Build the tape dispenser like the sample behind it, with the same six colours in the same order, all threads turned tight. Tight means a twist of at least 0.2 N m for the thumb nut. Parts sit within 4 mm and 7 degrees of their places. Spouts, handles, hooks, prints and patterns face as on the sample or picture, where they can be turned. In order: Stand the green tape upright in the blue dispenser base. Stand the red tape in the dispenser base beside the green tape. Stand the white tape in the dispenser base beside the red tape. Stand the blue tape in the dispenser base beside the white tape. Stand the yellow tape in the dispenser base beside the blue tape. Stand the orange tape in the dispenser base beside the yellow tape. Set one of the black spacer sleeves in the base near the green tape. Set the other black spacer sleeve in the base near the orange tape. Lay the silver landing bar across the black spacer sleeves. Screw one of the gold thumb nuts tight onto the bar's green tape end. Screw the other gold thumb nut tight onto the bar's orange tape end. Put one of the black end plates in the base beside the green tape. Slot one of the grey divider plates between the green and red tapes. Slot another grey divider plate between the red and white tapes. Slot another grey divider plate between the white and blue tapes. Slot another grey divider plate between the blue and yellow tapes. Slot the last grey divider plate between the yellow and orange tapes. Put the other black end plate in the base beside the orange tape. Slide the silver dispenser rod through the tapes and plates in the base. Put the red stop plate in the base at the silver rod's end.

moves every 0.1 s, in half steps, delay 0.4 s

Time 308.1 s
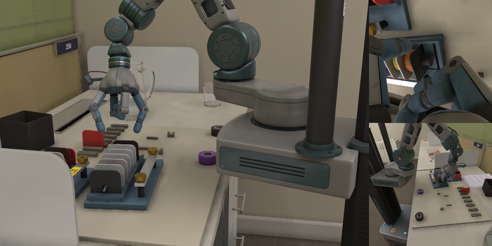C516 R452588549501593465584518551080t500450657i483500623m500550658r523500594e500476559

R472498532511428520500
R474498531509428518500
R471500531510428515500
R472500532511428514500
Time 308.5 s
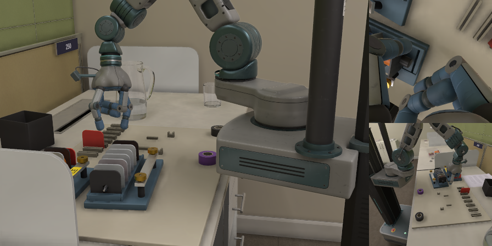C516 R446588557502596473544524587080t500450657i483500623m500550658r523500594e497478560

R472500532510426513500
R474500531510426510500e489518506
R472500532510428510500
R474500531510428510500
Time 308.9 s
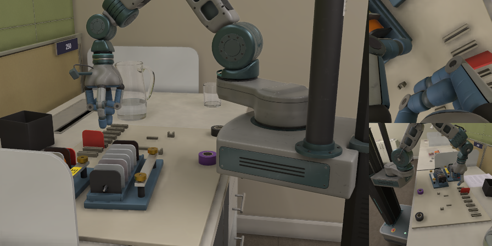C516 R440588564502598481491519598080t500450657i483500623m500550658r523500594e495480561

R474500531510426510500
R474506531512428508500
R475518530511434507500
R479530525511444504500
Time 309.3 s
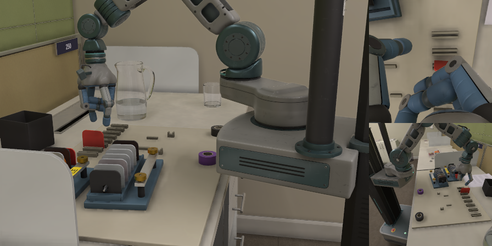C516 R435587571502599489441510580080t500450657i483500623m500550658r523500594e492484563

R484528518507460502500
R490516510504474502500
R497506505
hold
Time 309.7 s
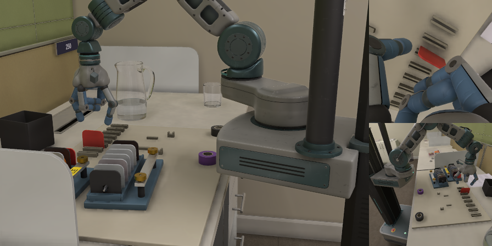C516 R429590577501600497409502542080t500450657i483500623m500550658r523500594e489487563

hold
hold
R500518500
R500538500502498499500
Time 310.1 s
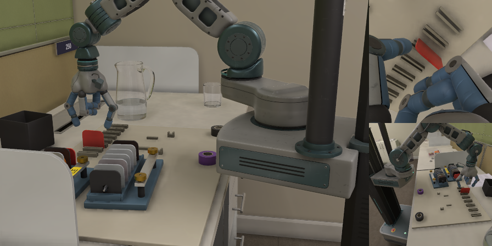C516 R427593579500600500404500527080t500450657i483500623m500550658r523500594e487490563

R500542500
R500532500
R503520500
R500512500
R500506500
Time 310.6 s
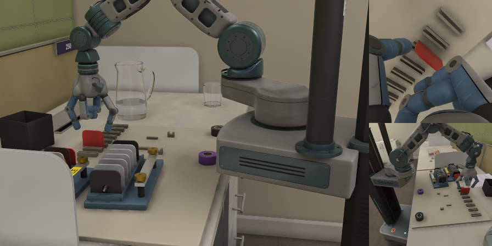C516 R428597579500600500404500526080t500450657i483500623m500550658r523500594e485492563

hold
hold
hold
Rt500509500m500491500
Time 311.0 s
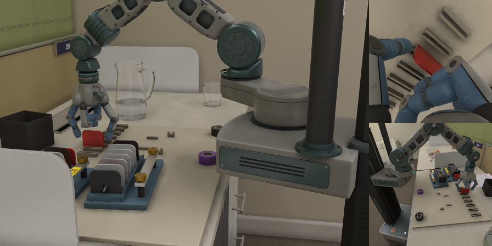C516 R428602579501600500403501526080t500450657i483500623m500550658r523500594e483494564

hold
Rm500493500
Rm500496500
Rt500504500m500494499
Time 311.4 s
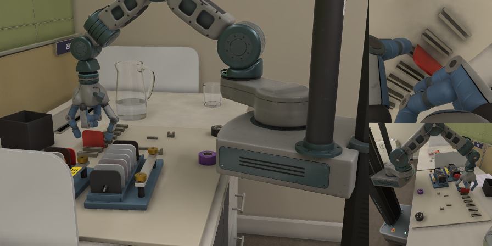C516 R428603579501600500403500526080t500451657i483500623m500549658r523500594e483494564

Rt500505500m500491498
Rt500506500m500489498
Rt500506499m500488497
Rt500507498m500486496
Rt500508497m500485496
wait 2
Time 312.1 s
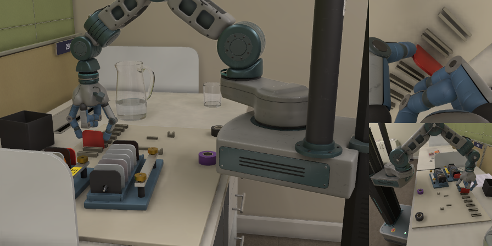C516 R428603579501600500403500526066t500458658i483500623m500543658r523500594e483494564

hold
R500478500
R502458496
R518446481500498500500
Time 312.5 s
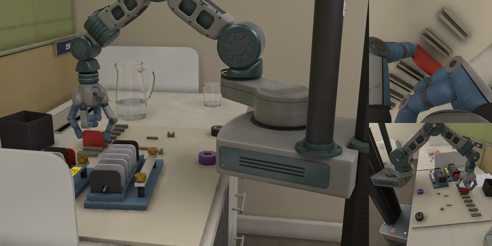C516 R428603579501600500403500526065t500458657i483500623m500542658r523500594e483494564

R533448461500494500500
R549458443500492500500
R561472432500490500500
R564480426499488498500e557464472
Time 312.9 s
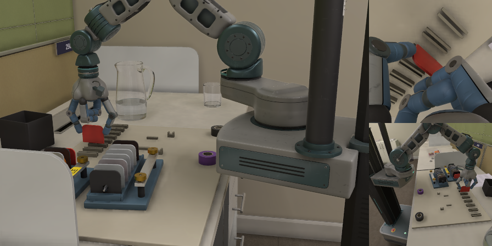C516 R428597579500600500403500526065t500458657i483500623m500542658r523500594e485492563

R564482426499488498500
R564482426499490498500
R563482425499490498500
R557482434499490498500
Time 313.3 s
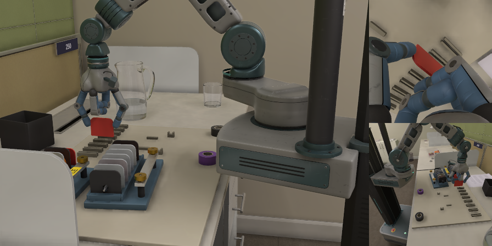C516 R439589566500600501402499520065t500458657i483500623m500542658r523500594e495482557

R549484446500492497500
R535490460500494497500
R520496474499496498500
R510498487
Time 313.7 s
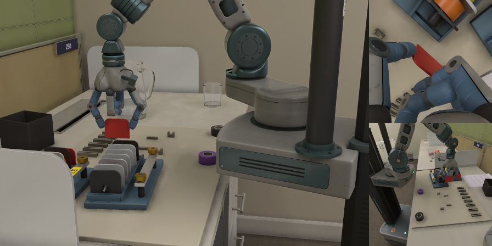C516 R452585551500600501401499512065t500458657i483500623m500542658r523500594e507475552

hold
hold
R498500501
hold
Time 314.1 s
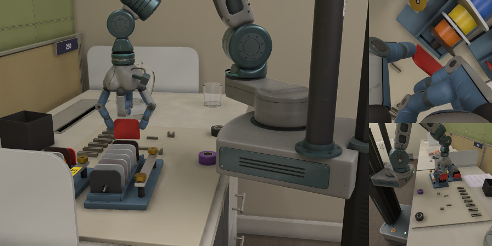C516 R459583543500600501400500508065t500458657i483500623m500542658r523500594e514472548

hold
R500504503
R500510503
R500518503
R500526500
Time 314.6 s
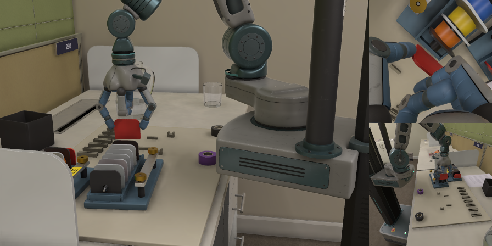C516 R459583543500600501400500508065t500458657i483500623m500542658r523500594e514472548

R499536498
R499540498
R500532497
R502518499
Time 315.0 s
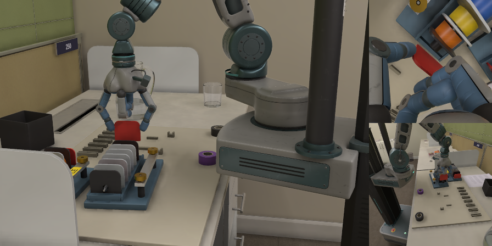C516 R459585544500600500400500508065t500458657i483500623m500542658r523500594e512472549

hold
hold
R500500500
hold
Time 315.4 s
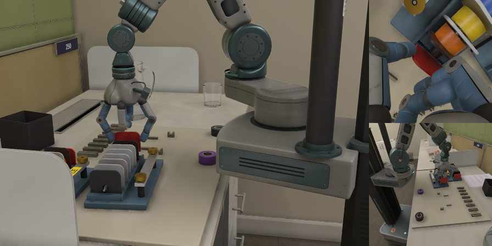C516 R459593543501600501400501508065t500458657i483500623m500542658r523500594e507474548

hold
R500502500
R500504500498500501500
R500506500
R500506500
R500508500
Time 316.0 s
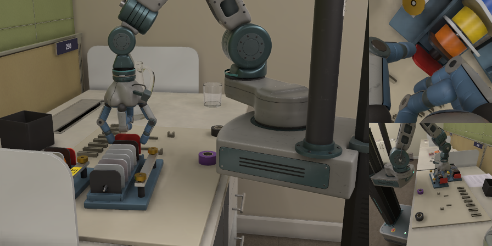C516 R459594543500600501400500508065t500458657i483500623m500542658r523500594e507475548

R500510500
R500510500
R500510500
R500512500
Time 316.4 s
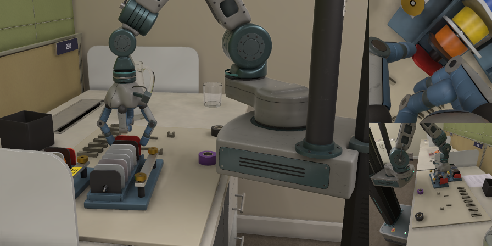C516 R459595543500600500400500508065t500458657i483500623m500542658r523500594e506475548

R500510500
hold
hold
R500500500t500492500m500507500
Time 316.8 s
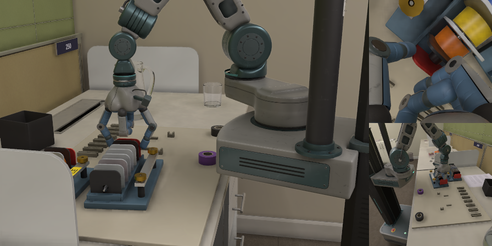C516 R459597543500600500400500508065t500458657i483500623m500542658r523500594e504476548

Rt500484499m500513500
Rt500479499
Rt500492500m500507500
Rt500505501m500499500
Rt500510501m500496500
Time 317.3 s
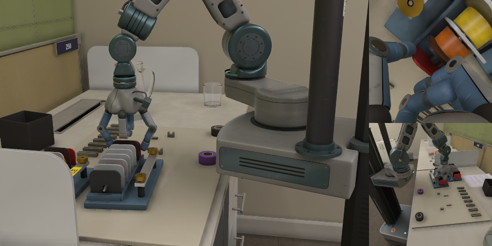C516 R459598543500600500400500508067t500457657i483500623m500543658r523500594e503477548

Rt500507500
hold
Rt500502500
hold
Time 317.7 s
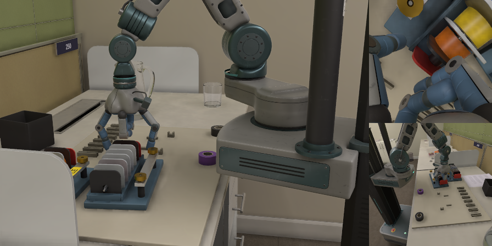C516 R459598543500600500400500508092t500443657i483500623m500553658r523500594e503477548

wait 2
R504456502
R509414505
R520394512
R528398519
